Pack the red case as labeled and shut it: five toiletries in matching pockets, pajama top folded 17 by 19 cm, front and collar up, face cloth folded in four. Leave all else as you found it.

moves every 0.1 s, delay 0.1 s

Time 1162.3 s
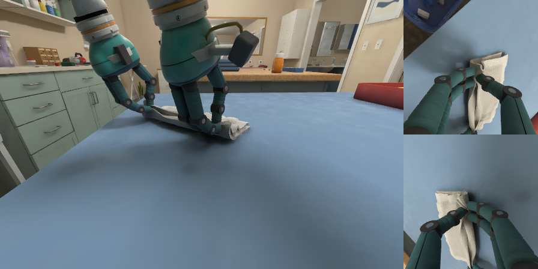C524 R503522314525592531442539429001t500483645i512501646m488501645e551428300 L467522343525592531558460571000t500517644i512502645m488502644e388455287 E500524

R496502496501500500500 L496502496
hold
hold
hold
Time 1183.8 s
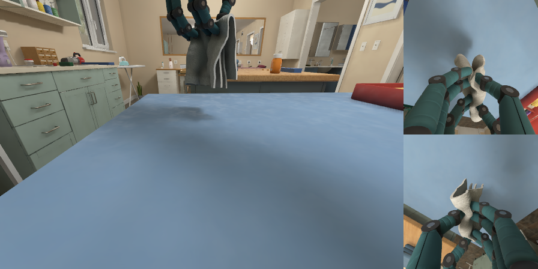C524 R507481349512597519420521443003t500484645i512505646m488504647e564422298 L496481363522598505579480558001t500513644i512494645m488497645e437442306 E500524

B504483484
B505480481
B506477478
B507474475
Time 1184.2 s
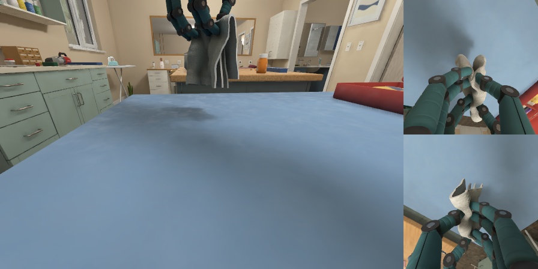C524 R507481349512597519420521443003t500484645i512505646m488504647e565422298 L496481363522598505579480558001t500513644i512494645m488497645e439442306 E500524

B507471472
B507469470
B508467468
B509465466
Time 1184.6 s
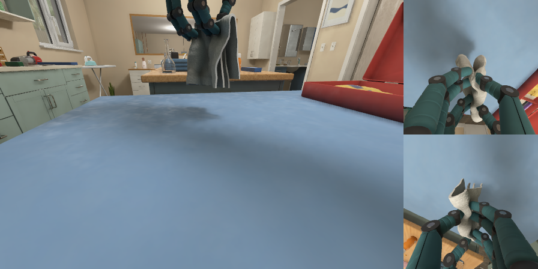C524 R507481349511597519420521443003t500484645i512505646m488504647e563422298 L496481363522598505579480558001t500513644i512494645m488497645e436442305 E500524

B509464465
B509463464
B509462463
B509461462
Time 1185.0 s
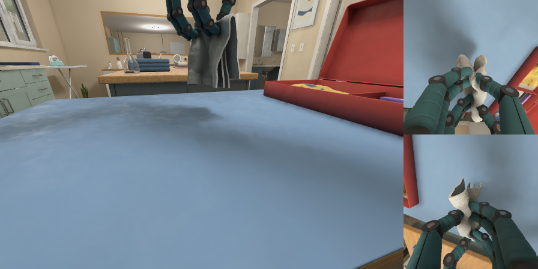C524 R507481349511597519420521443003t500484645i512505646m488504647e563422298 L496481363521598505579480558001t500513644i512494645m488497645e436442305 E500524

B509460462
B510461463
B510462463
B509462464
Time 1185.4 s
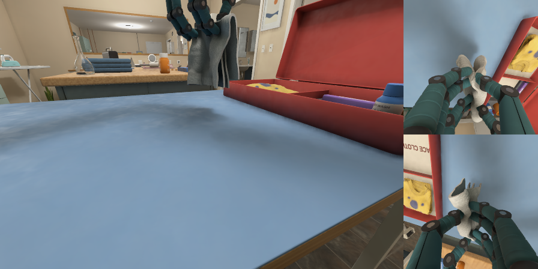C524 R507481349511597519420520443003t500484645i512505646m488504647e566422298 L496481363521598505579480558001t500513644i512494645m488497645e440442307 E500524

B508463465
B508465466
B508467468
B508469470
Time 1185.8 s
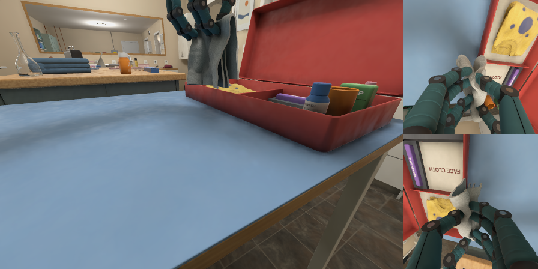C524 R507481349511597519420520443003t500484645i512505646m488504647e565422298 L496481363521598505579480558000t500513644i512494645m488497645e439442307 E500524

B508472472
B507474475
B506477478
B505480480
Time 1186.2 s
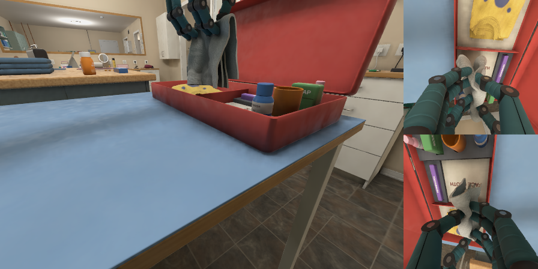C524 R507481349511597519420520443003t500484645i512505646m488504647e563422298 L496481363521598505579480558000t500513644i512494645m488497645e436442305 E500524

B504483483
B503486487
B503490491
B502494494
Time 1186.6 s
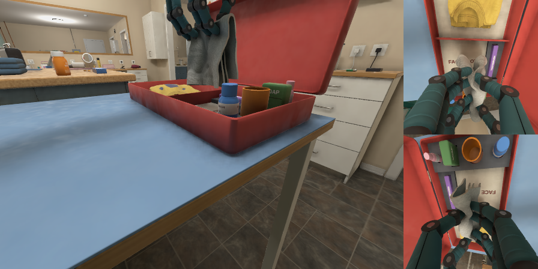C524 R507481349511597519420520443003t500484645i512505646m488504647e563422298 L496481363521598505579480558000t500513644i512494645m488497645e436442305 E500524

hold
hold
hold
hold
